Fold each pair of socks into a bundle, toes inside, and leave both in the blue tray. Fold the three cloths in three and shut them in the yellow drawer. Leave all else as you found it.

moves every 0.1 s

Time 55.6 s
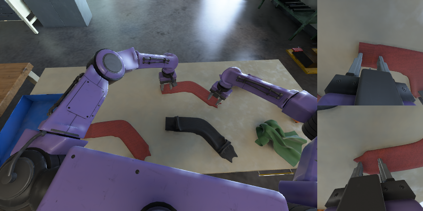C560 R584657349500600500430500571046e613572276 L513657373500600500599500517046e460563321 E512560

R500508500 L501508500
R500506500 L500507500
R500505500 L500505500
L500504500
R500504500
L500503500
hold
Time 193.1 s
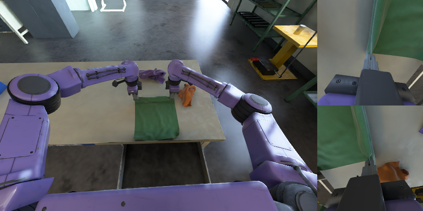C554 R521642370500600503498497600003e580585308 L465642368500600503503503400002e418559302 E497554

R501520475 L500520475497500500500
R501519478 L500519478
R500516482 L500516482
R501513487e507509495 L500513487
R500509491 L501509492
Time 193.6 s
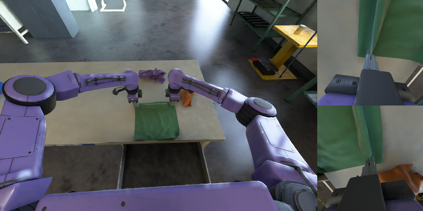C554 R521649361500600500498500600003e584588306 L465650359500600500503500400002e416559302 E497554

L500505496
hold
hold
hold
R500500500500500500540 L500500499500500500540
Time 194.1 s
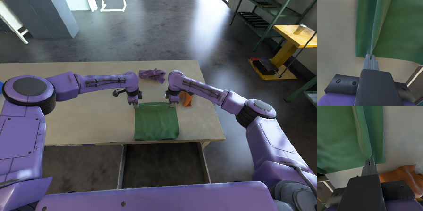C554 R521651359500600500498500600003e585589305 L465651358500600500503500400002e415560302 E497554

R500500500500500500540 L500499499500500500540
R500500500500500500540 L500499500500500500540
R500500500500500500533 L500499500500500500533
hold
hold
R501498500 L500499500
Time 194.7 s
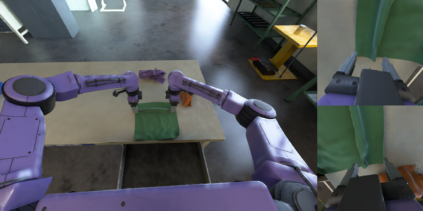C554 R521651359500600500498500600076e585589305 L465651358500600500503500400075e415559302 E497554

R504491500 L497492499
R508482500 L493483498e489491494
R512473496 L487473495e482487491
R515468490 L483467490
R515468477 L483467479
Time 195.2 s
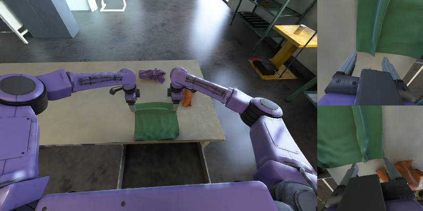C554 R524645358500600500498500600076e588586305 L462645357500600500503500400075e411556299 E497554

R516472465e531487488 L485471466500500499500
R516478454e536489483 L489478454
R516484447e536493480 L493484446
R514491445 L496491443
R512497445 L499497444
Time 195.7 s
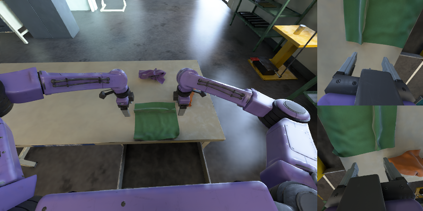C554 R530636343500600501498499600076e601582299 L458636341501600501502501400075e399547291 E497554

R509502449 L502502447
R506505453e520500484 L503505452e487494487
R503507460e515503487 L505507460e492497492
R502507468 L504507469e495499495
R501505480 L503505480e499499498
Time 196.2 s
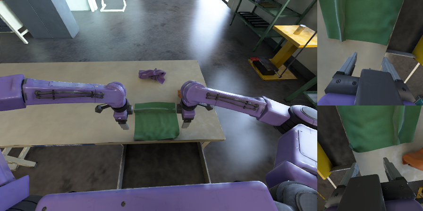C554 R532638327500600501498499600076e609582292 L459637325501600501503501400075e394544286 E497554

R500503489 Le499500499
hold
hold
hold
R497500505500500501492 L503500505500500500492
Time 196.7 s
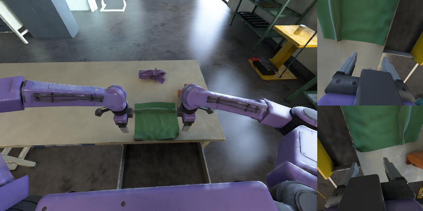C554 R532639323500600500498500600076e610582292 L459638321501600500503500400075e394544285 E497554

R494500511 L505500511500500499500
R488501520500500503492 L509501521500500498492
R484502526500500504500 L512502528500500497500
R481503531500500505492 L514503532500500496492
R480504532500500505500e480509513 L515504533500500495500e512513514
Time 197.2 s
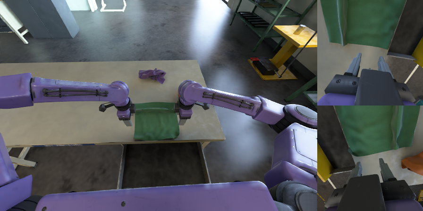C554 R528639330497600500498500600053e606583295 L463639328503600500503500400051e398546289 E497554

R480504532500500505492e480510513 L515505533501500495492e512515514
R480505531500500505500e479511512 L515506533501500495500e513516514
R481506530500500505492 L515507532501500495492e514516514
R481507530500500505500 L516507531501500495500e515516514
R481508529500500505492 L516508530501500495492
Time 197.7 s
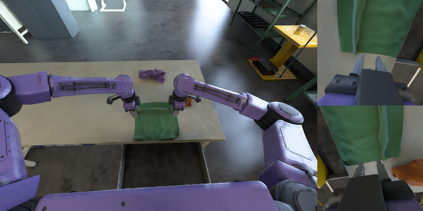C554 R520641342491600499498501600037e598586300 L468641341509600500502500400035e403551294 E497554

R481509529501500505500 L516509530501500495500
R481510529501500505492 L516510530501500494492
R480512530501500507500 L518512531500500493500
R479515530500500508492e477515506 L518515530500500493492
R480519528500500508500 L518519528501500492500
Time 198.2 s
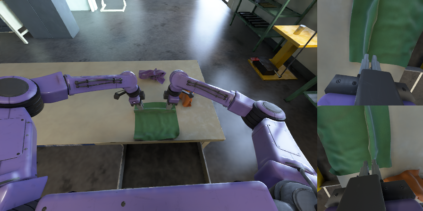C554 R514645352484599499497501600013e589589303 L474645351516599500502499400011e410559299 E497554

R484524520500500507495 L514523520501500493495
R489527510501500506500 L509527511501500494500
R495527500501500504497 L505527500501500496497
R499525492 L502525492
R501520489e506512493 L500519488e494509498
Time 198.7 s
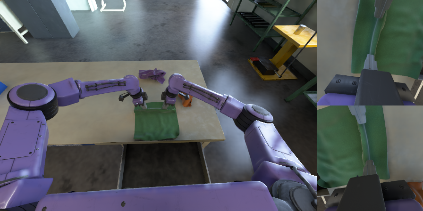C554 R509654357476597499497501600000e585595303 L479655356524597500502500400000e413566301 E497554

R502515487 L499514487
R501509490 L498509490
hold
hold
hold
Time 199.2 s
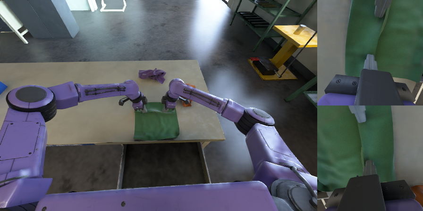C554 R509658354476597499497500600000e587597301 L478658353524597501502500400000e411567301 E497554

hold
hold
R505500500 L495500499
R511500499 L489499498
R520499499 L481499497
R526499498 L474499497
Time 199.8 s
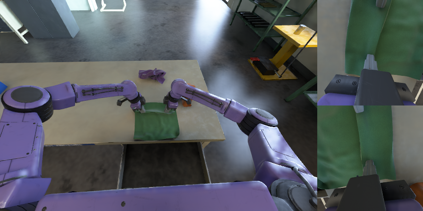C554 R512658354476597499497500600000e589597301 L476658353524597501502500400000e409567300 E497554

R532499498e523499488 L469499496
R535499498e525499486 L466500497
R537500499500501500500e525499485 L464500498499500500500
R537500500e523498486 L464500498
R533499499500500499500 L466499497499500501500
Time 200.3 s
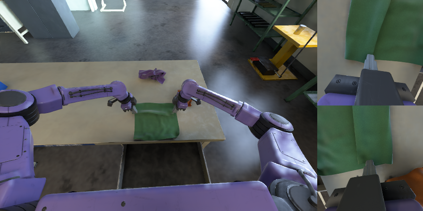C554 R526658353476597500498500600000e598596296 L462658352524597500502500400000e401566296 E497554

R529497497500500498500 L470497495500500502500
R524490493500500496500 L475489492500500504500e483493488
R520482490500500494500 L479481489500500506500e486487489
R516474487500500493500 L484474486500500508500
R514471485500500492500 L487471484500500509500
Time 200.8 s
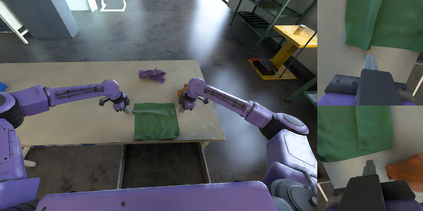C554 R535653350482598500498500600000e605593293 L453653348518598501502500400000e394563291 E497554

R512473482500500492500 L491473482499500508500
R510476480500500492500 L493476481499500508500
R507480477500500493500e509489496 L496480478499500507500
R504482474500500493500e508490496 L498482475499500507500
R501484471499500493500e507492496 L500484471499500506500
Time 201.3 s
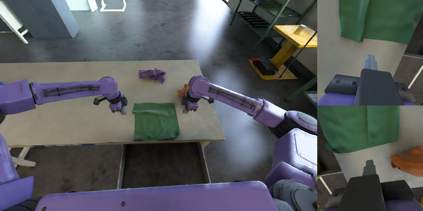C554 R538645343490600500498499600000e609587291 L451645341509600500503500400000e392554287 E497554

R498485469500500494500 L503485469500500506500
R496488468500500494500 L504488467500500506500
R495491469500500494500 L506490468500500506500e499487494
R495494473 L506493472499500505500
R495495478499500496500 L505496478
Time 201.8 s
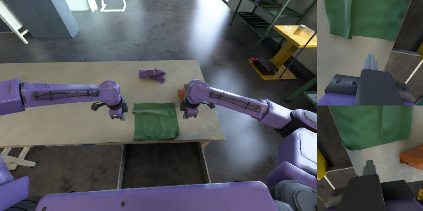C554 R536640331498600501498499600000e611584290 L452640329501600500503500400000e391549285 E497554

L503498486499500502500
hold
R499499497
hold
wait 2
R497501493500497500522
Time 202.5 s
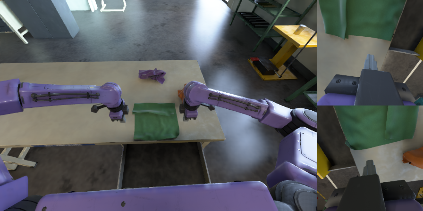C554 R536640328500600500498500600000e611583291 L453640326500600500503500400000e391547284 E497554

R493501487500493500500
R487503477500488500500
R483505470500484500500e497509501
R480508468500482500500
R480511469500480500500
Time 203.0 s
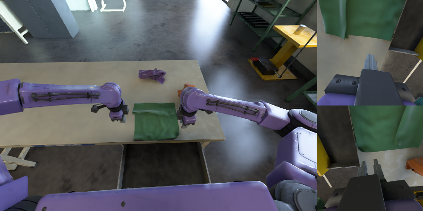C554 R531641320500600500483500599022e610585291 L453640326500600500503500400000e391547284 E497554

R480513472500480501500
R480516475500480501500
R481520479500481501500
R482525483500483500500
R487528488500487500500e489520501
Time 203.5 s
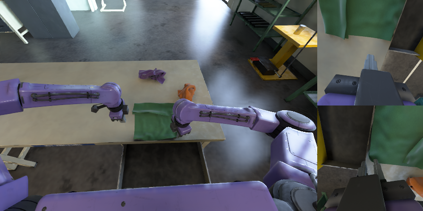C554 R524647311500600500459500591022e606589293 L453639326500600500503500400000e391547284 E497554

R492529493500492500500
R497526497
R499521499
hold
R500507500
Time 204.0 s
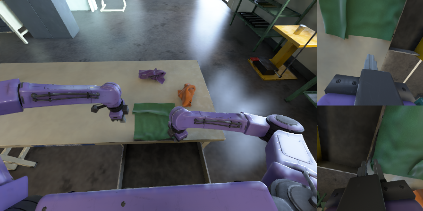C554 R522656309500600500452500588022e604595292 L453640326500600500503500400000e391547284 E497554

hold
hold
R500500500
hold
R500499500500500500478
hold
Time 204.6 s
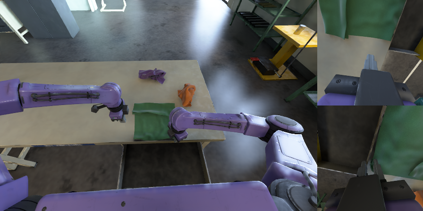C554 R522658309500600500452500588018e604595292 L453640326500600500503500400000e391547284 E497554

hold
R500500500
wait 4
R502498498501501501500
R505496496503501502500
R510493494505503503500
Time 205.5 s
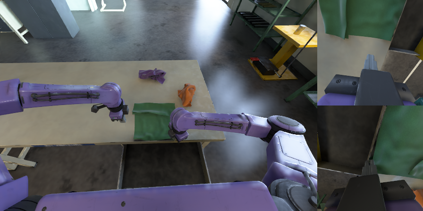C554 R522657309499600502453498588002e605595292 L453640326500600500503500400000e391547284 E497554

R513490493506504504500
R513486495508505505500
R511484498508506505500e521494482
R509482501509506505500
R507483503508506504500
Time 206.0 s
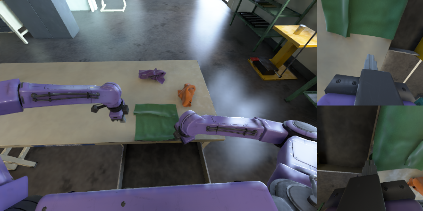C554 R527651308493599512460486590002e612592286 L453640326500600500503500400000e391547284 E497554

R506484503507505504500
R504487502505504503500
hold
hold
R500498501501501500500
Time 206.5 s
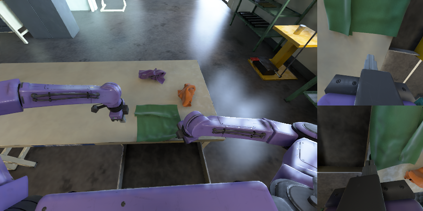C554 R528648308491598518464480591002e616590283 L453640326500600500503500400000e391547284 E497554

hold
hold
hold
R499493503500501501500 L500497502500500497540
R498485507499502501500 L499493505500500494500
R496472512498505502500 L498488508501500490500
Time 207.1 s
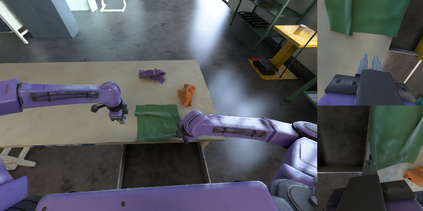C554 R528646309490598518465479591002e615589283 L453639326502600500502499400033e390548283 E497554

R494463516497507502500e495486512 L497485511501500486500
R492456519497508502500e493484515 L497483512501500484500
R491454520496508502500 L498482512501500482500
R491453521496508502500 L499482512501500482500
R491452521496508503500 L499482511501500482500
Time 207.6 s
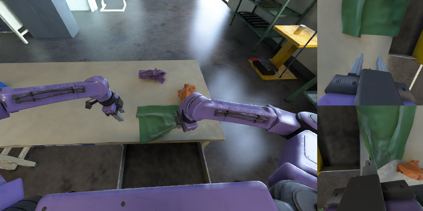C554 R525631316489598515474483595002e613583289 L452633331522598501502500400040e382552276 E497554

R490452521497508503500e488478516 L500484509501500481500
R490452520498507504500e488478514 L501485507501500481500
R489452521498506505500e490480512 L502486505501500481500
R489452521499506505500e488479512 L503487504501500482500
R488452522499505505500e488479512 L504487503500500482500
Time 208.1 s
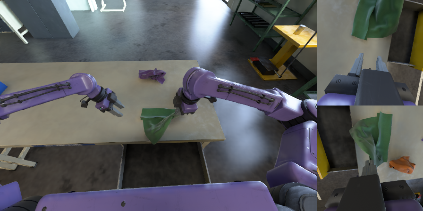C554 R522614323486598513483485597002e609575294 L453628333543590502502501400040e376557270 E497554

R488452522499505505500e487480513 L505488504500500482500
R488452521499505506500 L505488504500500481500
R489451520499505506500 L506488504501500481500
R490451518499505506500 L507488503501500481500
R491450517499505505500e486477508 L507489503501500482500
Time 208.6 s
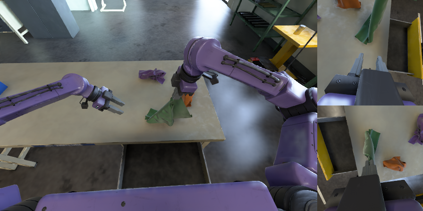C554 R517596331480597513491485599002e604566298 L455623335563578502502500400040e373562266 E497554

R491450515499504505500e486477507 L508489504500500482500
R491449513499503506500e486478506 L509490504500500481500
R491449512499502506500e487479505 L509490504500500481500
R492449511499502506500 L509491504501500481500
R493451509499502506500 L509492503501499483500
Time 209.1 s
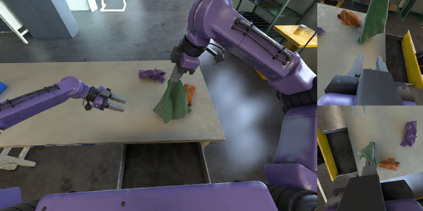C554 R514575337473596512497487599002e598557300 L458619336581558502502500400040e372567265 E497554

R494454507499502505500 L508493504501499484500
R495462505499501505500 L507494503500500487500
R496470504 L506496502500500489500
R498481502 L504498501
R499490501
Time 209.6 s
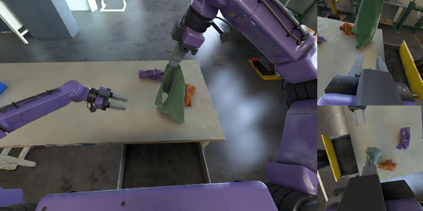C554 R512561339468594511499488599002e595550300 L461617337590543502502500400040e372570265 E497554

hold
hold
hold
hold
hold
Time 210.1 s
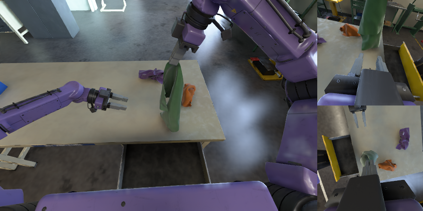C554 R512560339468594511499488599002e595549300 L461617337591542502503500400040e372570265 E497554

hold
hold
hold
hold
hold
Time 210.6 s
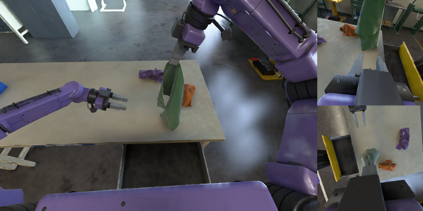C554 R512560339468594511499488599002e595549300 L461617337591542502503500400040e372570265 E497554

hold
hold
hold
hold
hold
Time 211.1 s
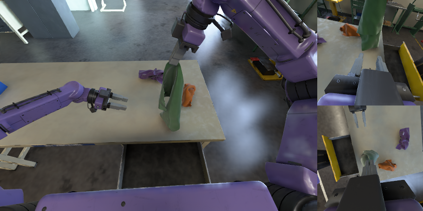C554 R512560339468594511499488599002e595549300 L461617337591542502503500400040e372570265 E497554

hold
hold
hold
hold
hold
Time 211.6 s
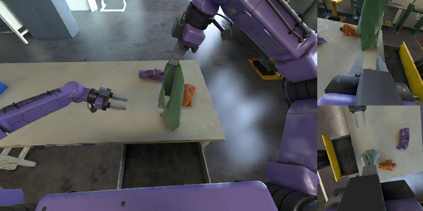C554 R512560339468594511499488599002e595549300 L461617337591542502503500400040e372570265 E497554

hold
hold
hold
hold
hold
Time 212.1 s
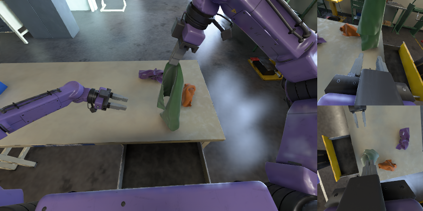C554 R512560339468594511499488599002e595549300 L461617337591542502503500400040e372570265 E497554

hold
hold
hold
hold
hold
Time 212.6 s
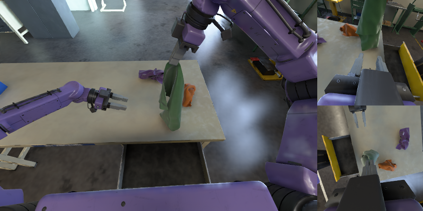C554 R512560339468594511499488599002e595549300 L461617337591542502503500400040e372570265 E497554

hold
hold
hold
hold
hold
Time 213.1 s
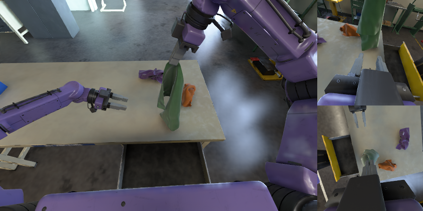C554 R512560339468594511499488599002e595549300 L461617337591542502503500400040e372570265 E497554

hold
hold
hold
hold
hold
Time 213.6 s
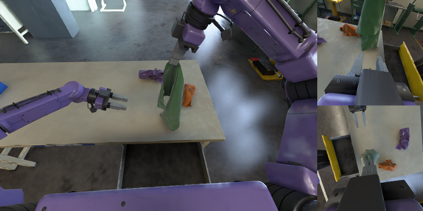C554 R512560339468594511499488599002e595549300 L461617337591542502503500400040e372570265 E497554

hold
hold
hold
hold
hold
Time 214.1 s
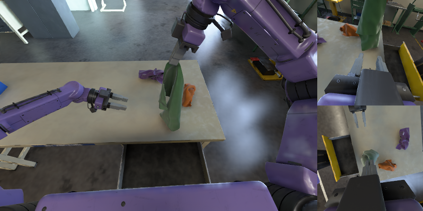C554 R512560339468594511499488599002e595549300 L461617337591542502503500400040e372570265 E497554

R498500501500504500500e499502501 L500500500500498500500
R496499503500509501500e496500502 L500500499500495499500
R492499506499516501500 L499500498501491499500
R489499507499521501500 L498500498501488498500
R487498508499524500500 L498500498501485498500
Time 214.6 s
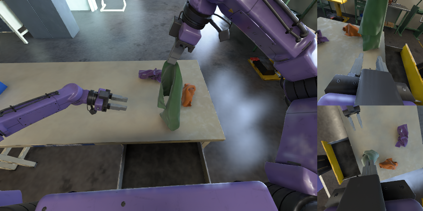C554 R510559341469594514511489599002e593548301 L461616337591542509510500400040e371570262 E497554

R487498509500526500500 L498500498501484498500
R487498509500527500500e487486501 L499500499500484498500
R488499510500527501500 L499500499500484498500
R488499510500527501500 L500500500500484498500
R488498510500527501500 L500500500501484499500
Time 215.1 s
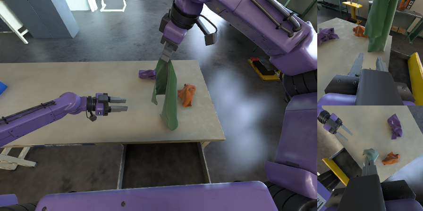C554 R505559345475594523545490589002e588543301 L460617337588539528530500405040e368571254 E497554

R488498510500527500500 L500499500501484499500
R488498510500527500500e481484499 L499499500501484498500
R488498510500526501500 L500499500501484498500
R489498510500526501500 L500500501501484498500
R489499510501526501500 L501500502501484499500
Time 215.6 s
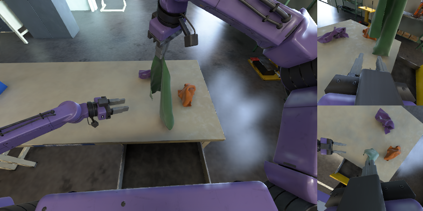C554 R500558348484594530573490568002e581536301 L460617337580537546550501413040e367571249 E497554

R490498509501527501500 L502499502501484498500
R490498509501525500500e478485497 L504498502501485498500
R491498508501524500500e478487497 L506498502501486498500
R491498509501523500500e477489498 L506498503502487498500
R491499509501524501500 L504499505502486498500e511458525
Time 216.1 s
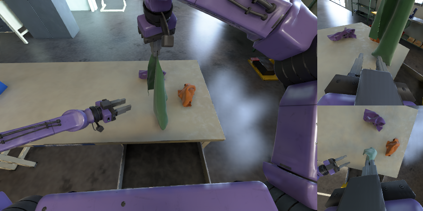C554 R496558352495594535591490541002e573531300 L462616338571534562566500424040e368564251 E497554

R491499509502525501500 L504500505502485499500e515461528
R490498509502526501500 L504500506502484499500e517462531
R491498509502526500500 L505500505501484499500e520470532
R491498508501524500500 L505500505501485499500e519476530
R493499507501521500500 L506500505501487499500e517483527
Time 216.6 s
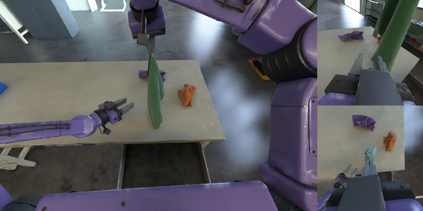C554 R493557355506593536599490508002e562526298 L464616340558532575579500439040e373551262 E497554

R494499506501517500500 L505501504501489500500
R496499504501512500500 L504501502500492500500
R498499502501507500500 L502500501500495500500
L501500500
hold
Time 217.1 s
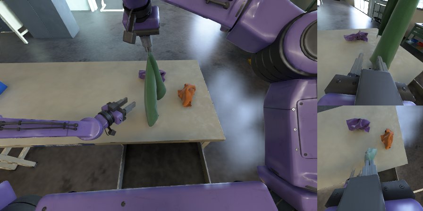C554 R491557357512593535599490492002e556525296 L465616341550531581585500447040e378548268 E497554

hold
hold
hold
hold
hold
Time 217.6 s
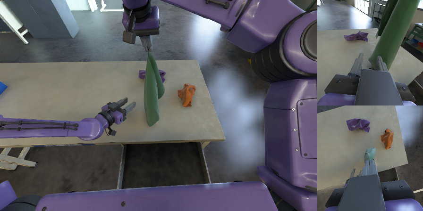C554 R491557357512593535599490492002e556525296 L465616341550531581585500448040e378548268 E497554

hold
hold
hold
hold
hold
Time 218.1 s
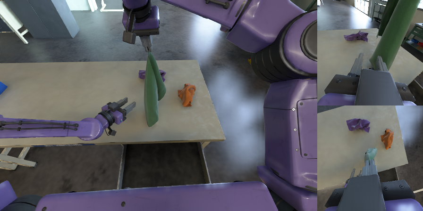C554 R491557357512593535599490492002e556525296 L465616341550531581585500448040e378548268 E497554

hold
hold
hold
hold
hold
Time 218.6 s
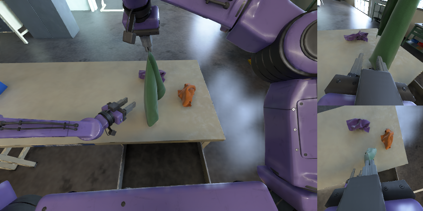C554 R491557357512593535599490492002e556525296 L465616341550531581585500448040e378548268 E497554

hold
hold
hold
hold
hold
